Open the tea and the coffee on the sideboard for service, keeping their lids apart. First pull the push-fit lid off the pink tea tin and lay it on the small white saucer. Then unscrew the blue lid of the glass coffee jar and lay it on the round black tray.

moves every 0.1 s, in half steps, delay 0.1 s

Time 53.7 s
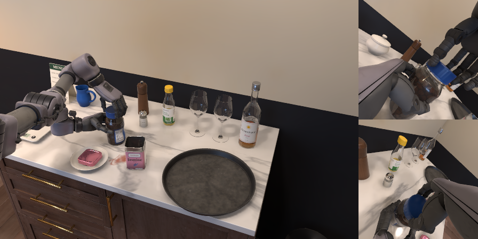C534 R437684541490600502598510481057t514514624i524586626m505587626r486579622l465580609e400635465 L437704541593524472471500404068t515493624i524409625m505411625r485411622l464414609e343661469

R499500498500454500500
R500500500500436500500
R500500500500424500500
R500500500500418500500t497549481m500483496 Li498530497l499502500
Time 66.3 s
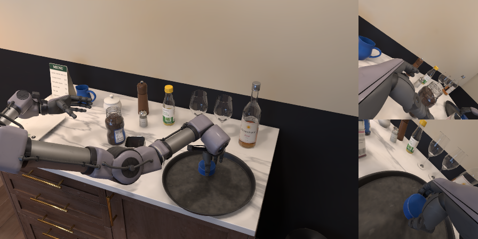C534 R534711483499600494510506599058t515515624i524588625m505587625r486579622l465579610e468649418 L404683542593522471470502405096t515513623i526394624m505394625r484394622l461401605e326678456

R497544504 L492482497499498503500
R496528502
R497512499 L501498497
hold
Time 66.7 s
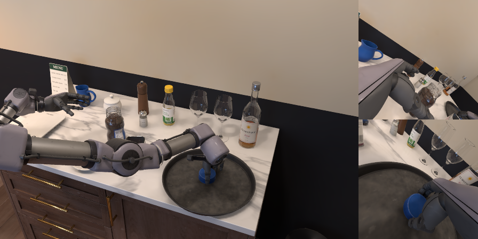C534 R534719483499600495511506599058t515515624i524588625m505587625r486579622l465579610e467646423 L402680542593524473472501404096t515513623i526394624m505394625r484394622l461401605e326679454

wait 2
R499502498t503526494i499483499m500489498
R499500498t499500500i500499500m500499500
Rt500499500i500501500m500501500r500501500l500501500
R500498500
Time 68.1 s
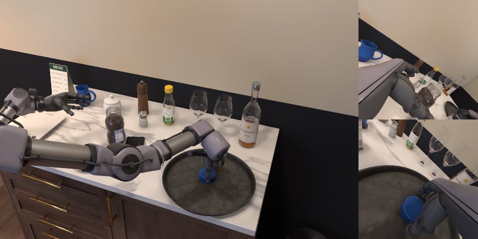C534 R534713483499600494511506599086t515500624i526602625m505600626r485592622l463589609e468648419 L403680542593523472471501404096t515513623i526394624m505394625r484394622l461401605e326679454

R503414470501500502500t500491499r499509500l498509496
R507416452r499507499l499507497
R504430449l499503499
R500448460t500499500l500502499
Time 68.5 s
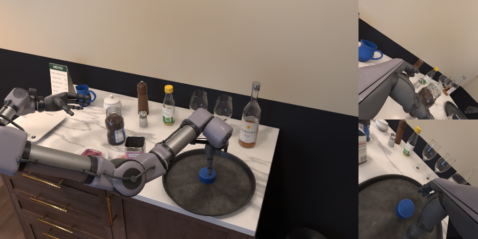C534 R535696477499600495511505599096t515489623i526606624m505606626r484605622l461600604e471651406 L403680542593523472471501404096t515513623i526394624m505394625r484394622l461401605e326679454

R498472479
R501490493500500500500
R500500500
hold
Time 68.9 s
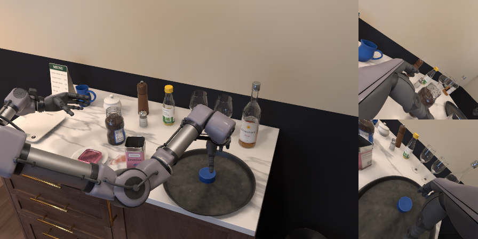C534 R535689472499600495510505599096t515487623i526606624m505606626r484607621l460601604e474650398 L403680542593523472471501404096t515513623i526394624m505394625r484394622l461401605e326679454

hold
hold
hold
hold
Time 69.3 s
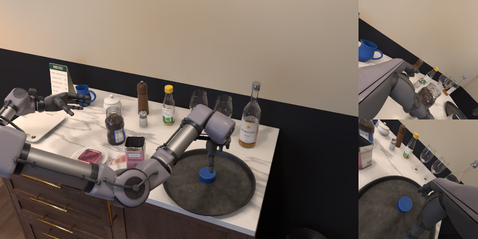C534 R535689472499600495510505599096t515488623i526606624m505606626r484607621l460601604e474650398 L403680542593523472471501404096t515513623i526394624m505394625r484394622l461401605e326679454

hold
hold
hold
hold
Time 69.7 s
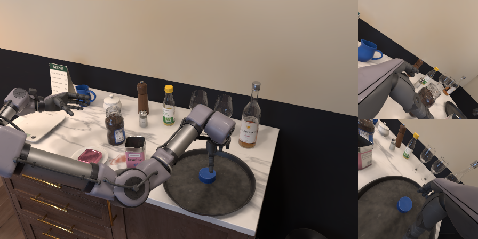C534 R535689472499600495510505599096t515488623i526606624m505606626r484607621l460601604e474650398 L403680542593523472471501404096t515513623i526394624m505394625r484394622l461401605e326679454

done
